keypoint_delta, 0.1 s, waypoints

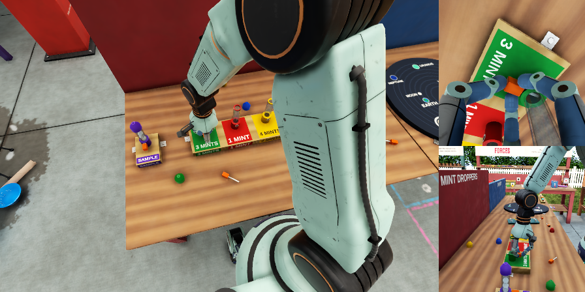R -52 619 379, -1 100 7, -23 -7 97, 17, tips 0 -16 146, 16 8 146, -14 7 146. Base. Head -14 62. Camera 685, 0 88 47, 100 0 0

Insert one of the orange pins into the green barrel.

R501485495502500493498498512t500496500i503503500m497503500 B500499501 E501500
